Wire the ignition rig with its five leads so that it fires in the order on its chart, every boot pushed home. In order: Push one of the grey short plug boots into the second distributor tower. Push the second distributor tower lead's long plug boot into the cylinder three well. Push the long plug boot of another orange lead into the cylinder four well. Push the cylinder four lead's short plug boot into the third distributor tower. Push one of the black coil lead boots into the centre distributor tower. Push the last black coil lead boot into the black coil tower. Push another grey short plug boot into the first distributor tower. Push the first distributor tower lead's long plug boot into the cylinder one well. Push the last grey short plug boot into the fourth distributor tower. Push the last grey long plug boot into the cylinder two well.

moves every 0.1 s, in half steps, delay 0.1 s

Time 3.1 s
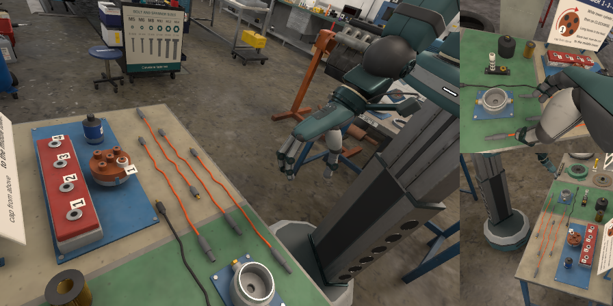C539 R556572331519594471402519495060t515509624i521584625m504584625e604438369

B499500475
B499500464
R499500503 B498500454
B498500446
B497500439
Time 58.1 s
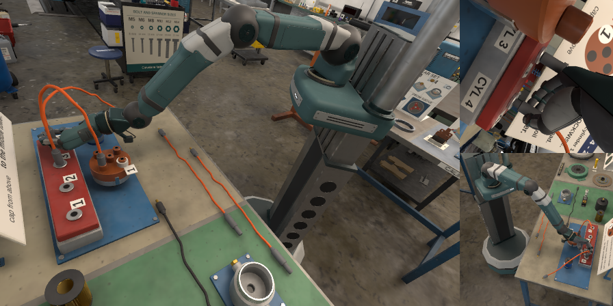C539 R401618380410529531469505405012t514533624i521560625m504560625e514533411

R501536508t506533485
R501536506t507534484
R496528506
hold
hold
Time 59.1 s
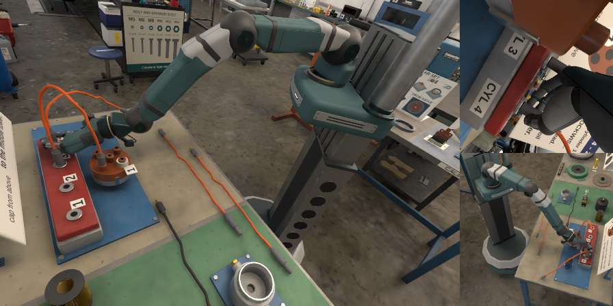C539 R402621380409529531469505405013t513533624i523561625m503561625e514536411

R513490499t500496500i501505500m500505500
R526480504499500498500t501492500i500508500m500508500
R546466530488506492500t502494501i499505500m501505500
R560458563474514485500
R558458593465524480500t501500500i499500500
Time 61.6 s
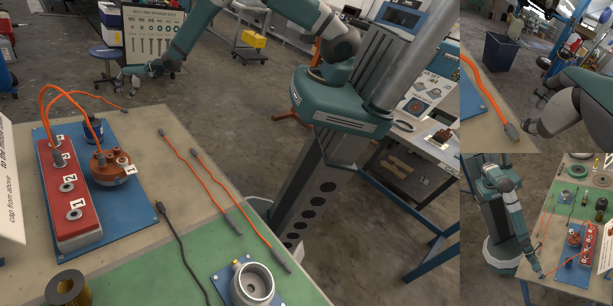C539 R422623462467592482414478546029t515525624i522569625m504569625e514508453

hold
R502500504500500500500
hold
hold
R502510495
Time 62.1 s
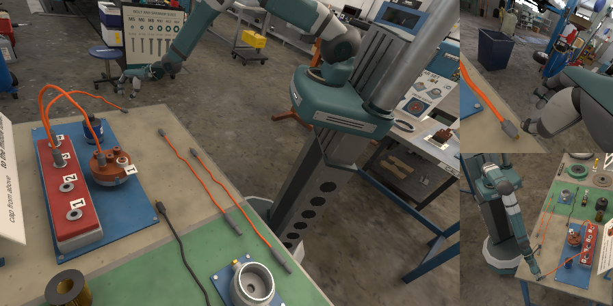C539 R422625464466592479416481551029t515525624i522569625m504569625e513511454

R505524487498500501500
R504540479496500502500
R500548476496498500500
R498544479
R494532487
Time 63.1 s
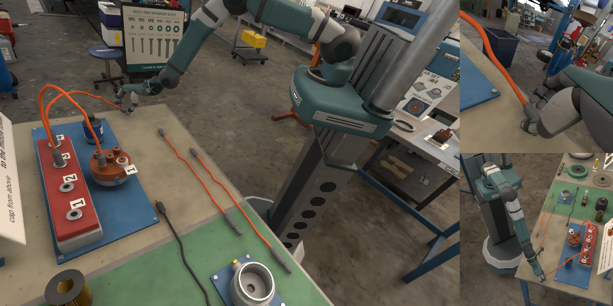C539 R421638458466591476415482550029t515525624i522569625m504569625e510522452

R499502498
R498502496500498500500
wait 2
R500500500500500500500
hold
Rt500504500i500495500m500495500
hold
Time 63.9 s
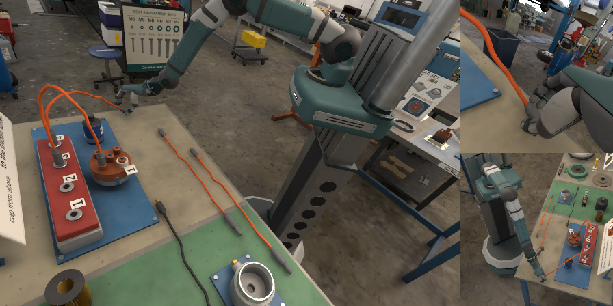C539 R421638457466591476415482550029t515525624i522569625m504569625e510522452

Rt500504500i500495500m500494500
Rt500504500i500495500m500494500
Ri500495500m500494500
Rt500501501i500494500m500499500
Rt500499500i500496500m500500499
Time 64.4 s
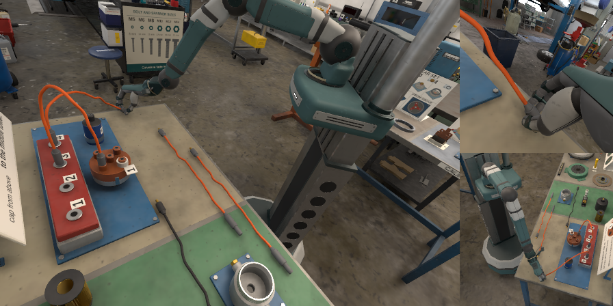C539 R421638457466591476415482550016t515530624i522561626m504561626e510522452

Rt501509497i499496498m500496498
Rt502518494i499491496m500493497
Rt503524492i499488495m500491497
Rt502521493i499487495
hold
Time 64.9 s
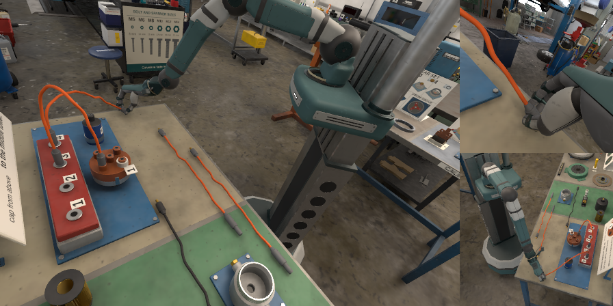C539 R421638457466591476415482550013t515532624i521559625m504560625e510522452

hold
R500482500
R500460496498500501500
R506430473493502505500
R514412446487502510500
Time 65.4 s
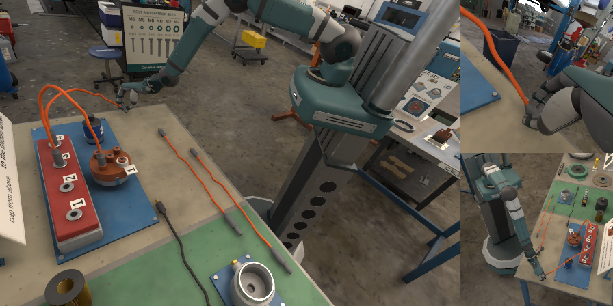C539 R421635457466591476415482550012t515532624i521559625m503560625e511519452

R519412418480502513500
R521428399474502516500
R520444386470502517500
R519454383468500516500
R519462378467498514500
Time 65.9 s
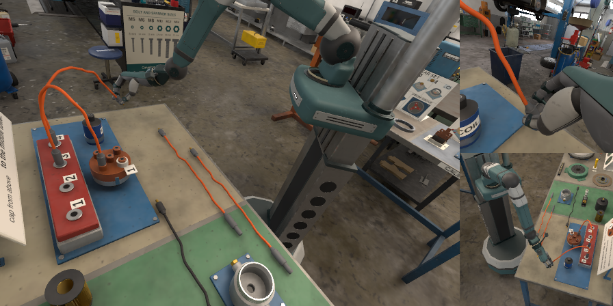C539 R425615436455580461419481555012t515532624i521559625m503560626e515502442

R520470376467496514500
R520476376468494512500
R519480374465492511500
R518486372465492511500
R518492372465490509500
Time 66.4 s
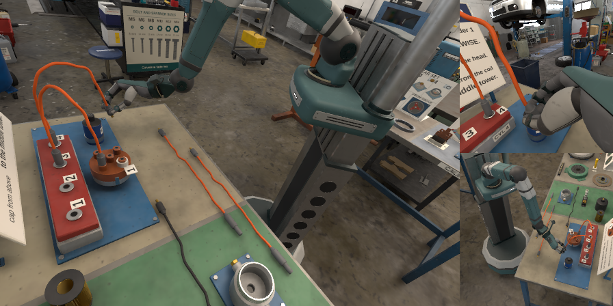C539 R430606405448560439419488557012t515532624i521559625m503560626e517500428

R518496381468490507500t501520493m501492496
R515500393471490504500
R512508418477492503500
R508512444484494503500
R505510472490498502500
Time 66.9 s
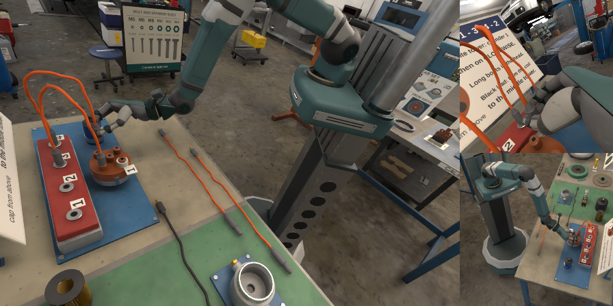C539 R434605376451539422415498553012t515532624i521559625m504559625e518507414

R502504488
R501500497
hold
hold
hold
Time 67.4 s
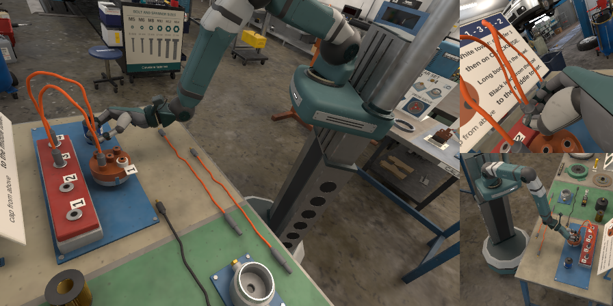C539 R434606372452535420414500552012t515532624i521559625m504559625e517510412

hold
hold
Rt500521492
hold
hold
hold
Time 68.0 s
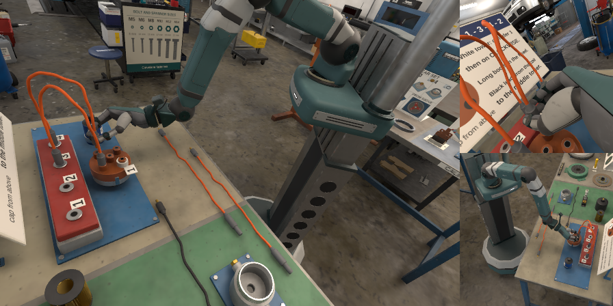C539 R434606372452535420414500552012t515532624i521559625m504560625e517510412

hold
hold
hold
hold
hold
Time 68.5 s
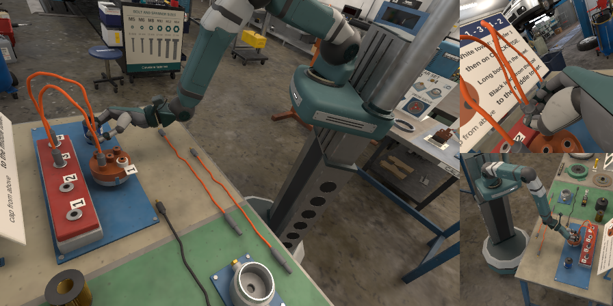C539 R434606372452535420414500552012t514532624i521559625m504560625e517510412

hold
hold
hold
hold
hold
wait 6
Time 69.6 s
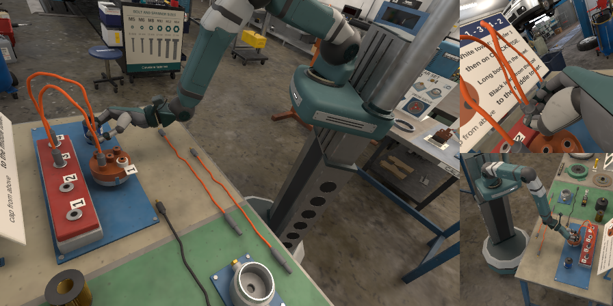C539 R434606372452535420414500552012t514532624i521559625m504560625e517510412

hold
hold
Rt501520493m501490495
hold
hold
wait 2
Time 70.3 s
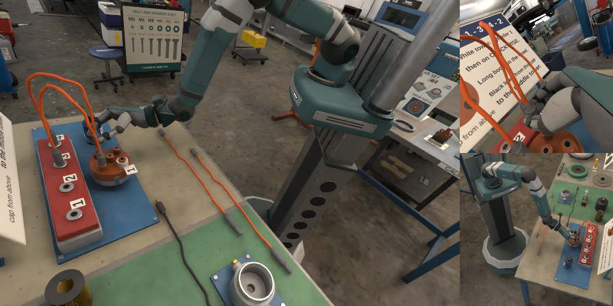C539 R434606372452535420414500552012t514532624i521559625m505560625e517510412

hold
hold
hold
hold
hold
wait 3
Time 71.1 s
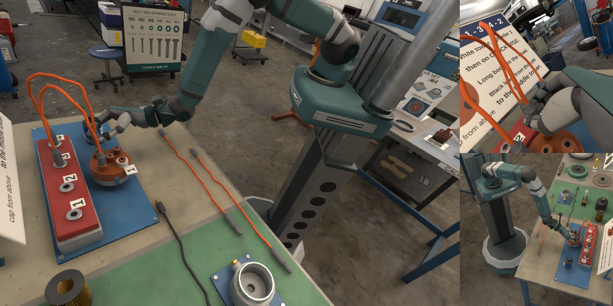C539 R434606372452535420414500552012t514532624i521559625m505560625e517510412

hold
hold
hold
hold
hold
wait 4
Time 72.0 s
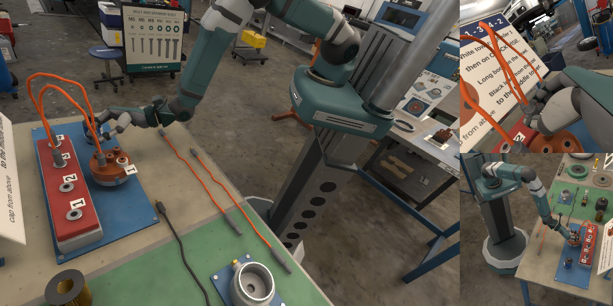C539 R434606372452535420414500552012t514532624i521559625m505560625e517510412

hold
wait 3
Rt502520493i500489496
hold
hold
hold
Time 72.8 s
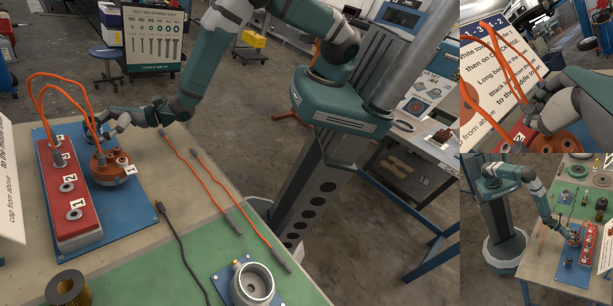C539 R434606372452535420414500552012t515532624i522559625m505560625e517510412

hold
hold
hold
hold
hold
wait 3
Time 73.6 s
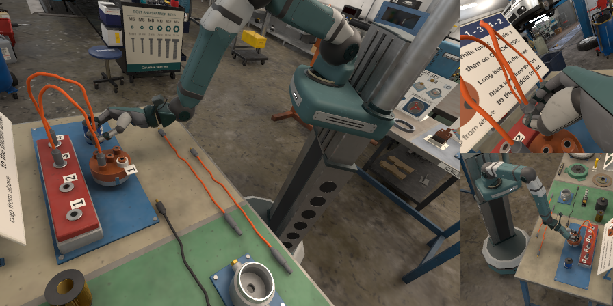C539 R434606372452535420414500552012t515532624i522559625m505560625e517510412

hold
R499510498508498494500
R497518497516496491500
R497518497
R499512498506498498500
R500512500
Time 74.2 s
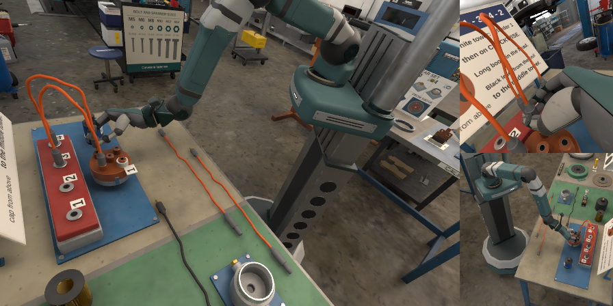C539 R434609372454542422414500550012t515532624i522559625m505560625e517510412

R500512500
R501510502
hold
hold
hold
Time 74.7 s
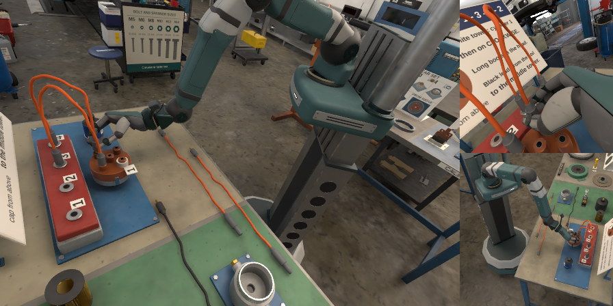C539 R434611372455543422413499550012t515532624i522558625m505560625e517511412

hold
R502508499t503529488i498483493m500487494
R502512499t504532486i498481492m500486494
R504520498t504533485i498481491m500485493
R505526496t503533485
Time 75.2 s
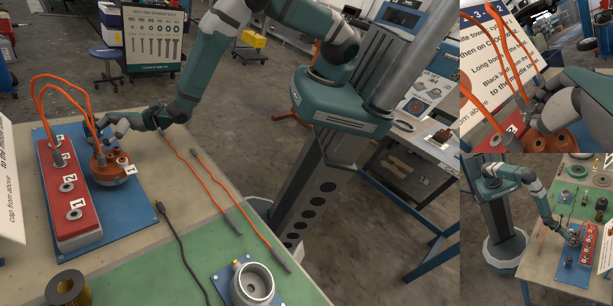C539 R434612372454543422413499550011t516533624i523558625m504560625e517512412

R507528495
R507532497
R506530498i496479490m500486494
hold
R504522498
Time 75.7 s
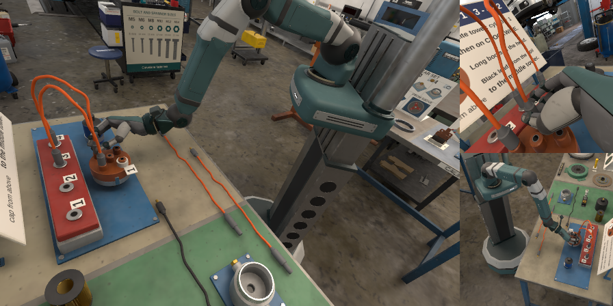C539 R434615372454542422413498550011t519534624i526558625m503560625e516515412

hold
hold
R504512498501500497500t499525490i493484493m501490496
R502504499t500509498i497495499m501496499
R502502499500500500500t500499500i501501500m500501500
R503498501t500497500i502502500m500503500
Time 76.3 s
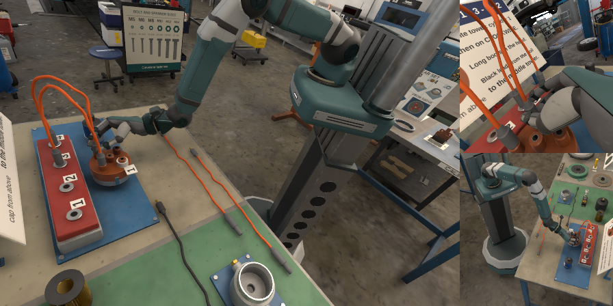C539 R434615372454542422413498550012t520533624i526559625m503561625e516515412

R507494512500502500500t500495499i502504499m499504499
R520488526502502499500t497492500i498508499m500507499
R552470539516498497500t496494501i495509500m501506500
R580452537531492495500t496497501i494506501m501503501
R590446517542482492500i496501500
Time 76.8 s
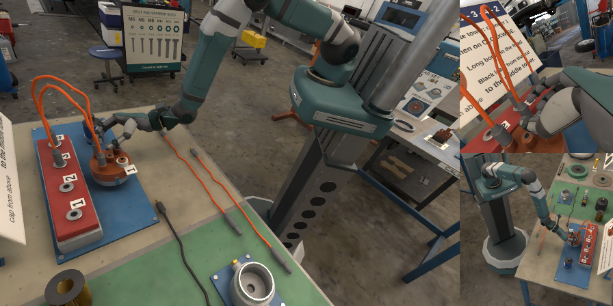C539 R439612377454546424413497550028t518525624i526568625m503568625e517509414

R588454492551472491500
R569472459552464490500i499498500
R550490435550460489500
R532510414548456490500
R520520402544454492500
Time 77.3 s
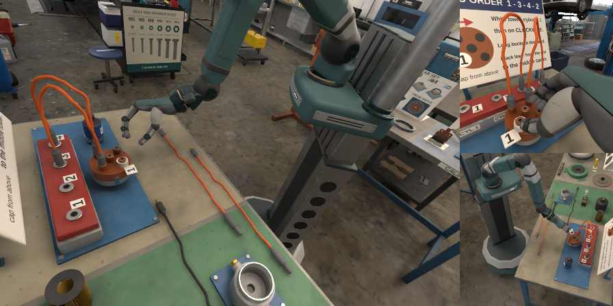C539 R459605374475577441404487524029t516525624i522569625m504569626e528488413

R516530401542454492500
R513538409543454494500
R514546431542452497500
R517556453541454499500
R520568487540456502500
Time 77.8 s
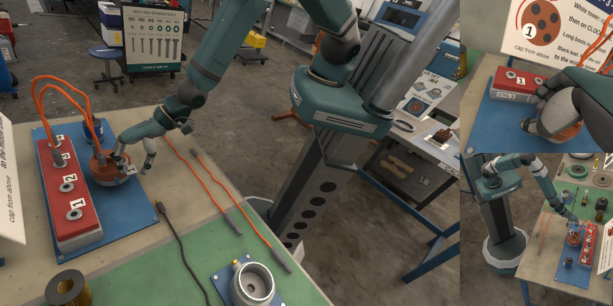C539 R464614353499596471403492478029t516525624i522568625m504569626e531492402

R524576511537458504500
R527568517526468504500
R529552507514480503500
R520530502507490501500
hold
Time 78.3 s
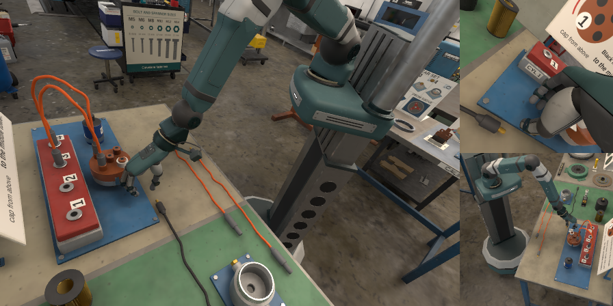C539 R470631354501600498415500448029t516525624i522568625m504569626e528502397

hold
hold
hold
R512502493500498500500
R527508486500496500500
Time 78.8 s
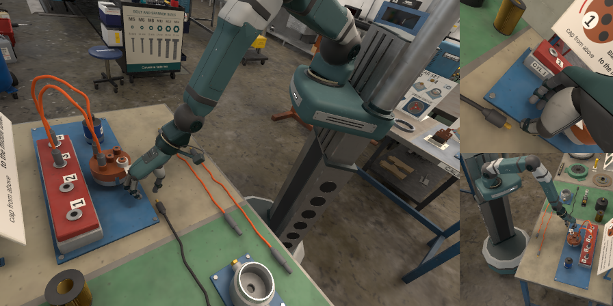C539 R471632354501600499415501447029t516525624i522568625m504569626e528502397

R543514479500494500500
R549520477500492500500
R540524481500492500500
R526526489
R513524494
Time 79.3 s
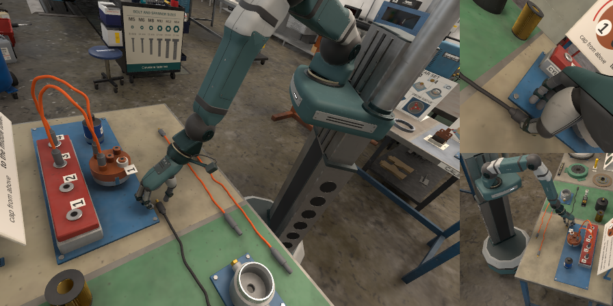C539 R480636350501600499419500442029t516525624i522568625m504569626e530504393

R508518499
R514508507
R523504514
R521504513500500500500
R512506508
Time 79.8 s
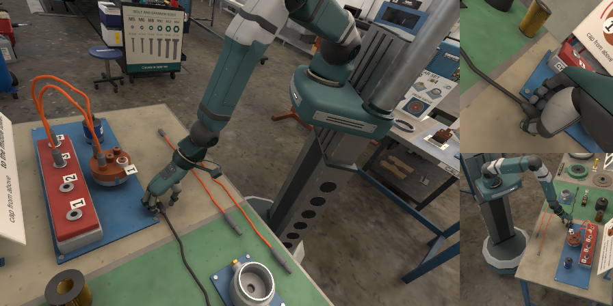C539 R484640351502600499419500441029t516525624i522568625m504569626e530506391

R503510503
R500512500
hold
R500504500
hold
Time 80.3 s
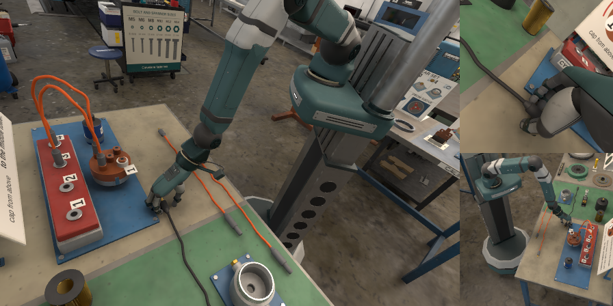C539 R485642351502600499419500441029t516525624i522568625m504568625e530507391

Rm501501500
R500502500503498501500t500504500i500496500m501497500
R501500497508486508500t500508498i499495499m500497499
R502500495513472514500t501517495i499489497m500494498
R503500497515466520500t502522493i499486496m500493498
R504498498516466521500t501517495
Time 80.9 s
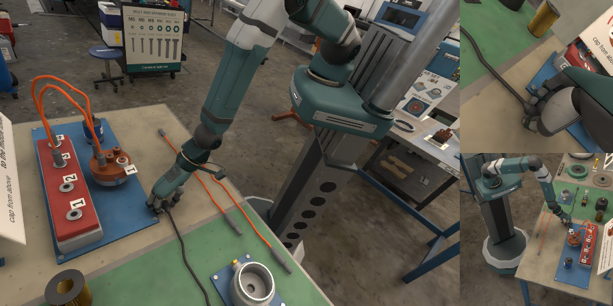C539 R485642351497600503425500434017t516532623i521563625m504565624e531507390

R506498499514468522500i500488496m500495499
R506500498512468523500t501512497i500489497
R506500498510472524500t501508498i500493498m500497499
R504500500508474523500t501504499i499495499m500499500
R503500501505484515500t501502499i499497499m500501500
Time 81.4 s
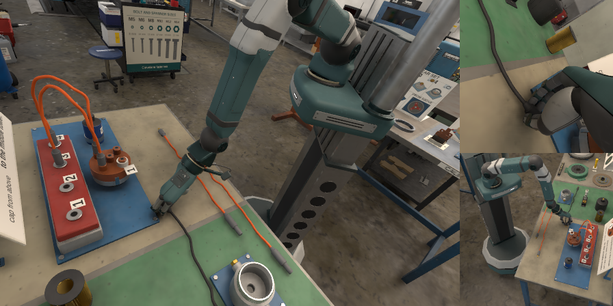C539 R485642351475596511448496415014t515533623i521563625m504562624e532507389

Rt500501500i500498500
Rt500499500i500499500
hold
hold
Rm500500501
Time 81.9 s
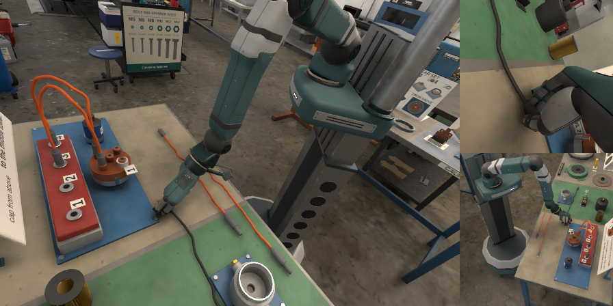C539 R485642351467594511454494411017t516531624i521563625m504563624e532508388

Rt500502500
Rt501510498i500494498m500497499
Rt501518494i500488496m500494497
Rt502521492i499485494m500493497
Ri499485494
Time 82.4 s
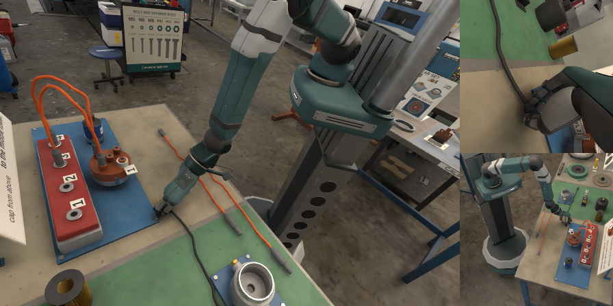C539 R485642351467594511454494411014t516534623i521563625m504562624e532508388

Ri499484494
Rt502520493
hold
hold
R500484500
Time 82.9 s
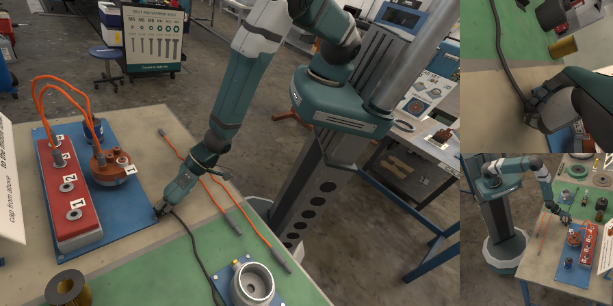C539 R485642351467594511454494411012t516534623i521562625m504561624e532508388

R501462502499502498500
R498428510488514497500
R494408520476528495500
R483414527466538493500
R476436530463542490500
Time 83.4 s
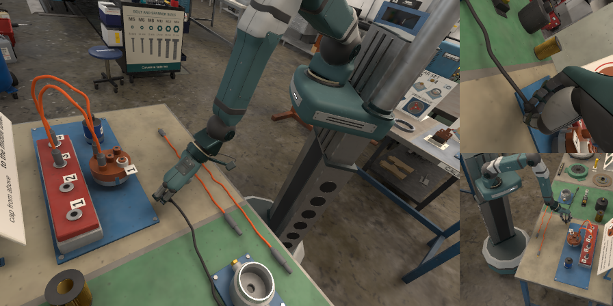C539 R485629352470595506446488417012t516534624i521562625m504561624e534497392

R467454534461542491500
R463462536459542492500
R460468537457542492500
R458470538457540492500
R458474538457538492500
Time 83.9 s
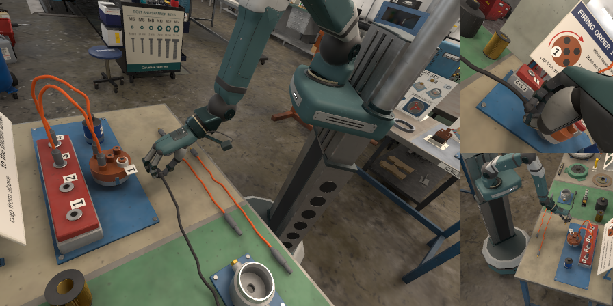C539 R477616360476595481418470451012t515534624i521562625m504561624e533490401

R459476535456538493500
R458478534454536494500
R455478533454534494500
R454482529451534493500
R453484527451532493500
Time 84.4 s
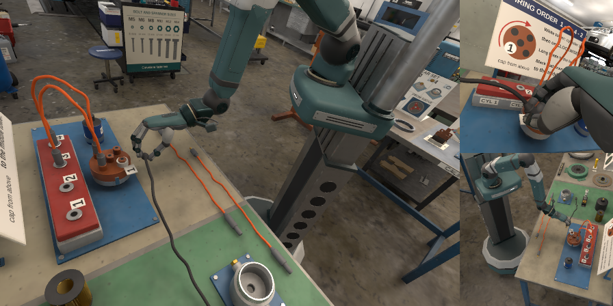C539 R466609367471584454407464494013t515534624i521562625m504561624e528492407

R452486521451530493500
R451488517448528492500
R448490512448526490500
R449494509448524490500
R452498506450522491500
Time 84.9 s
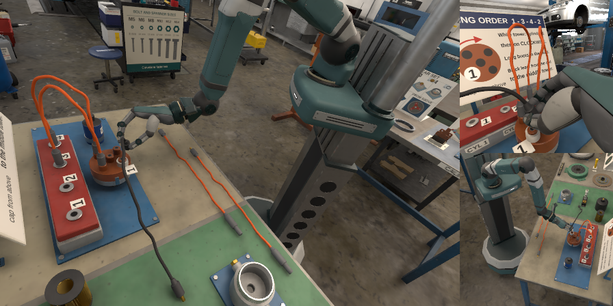C539 R453605370462560430408478532013t515534624i521562625m504561624e523498410

R457502506455518491500t503521491i500486495m500495499
R465508504465514494500
R476512504476510495500
R489510505488504498500
R495504504496502500500
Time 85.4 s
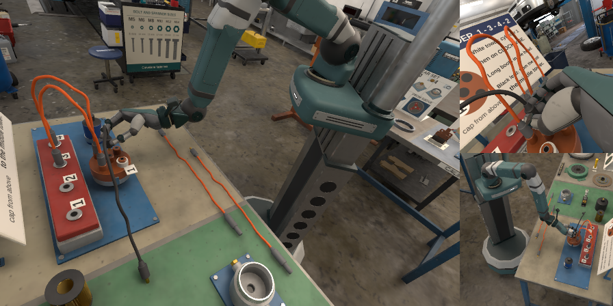C539 R443605370454536419413499549013t514534623i522562625m504562625e519506410

hold
hold
Rt505520493i498485495
hold
hold
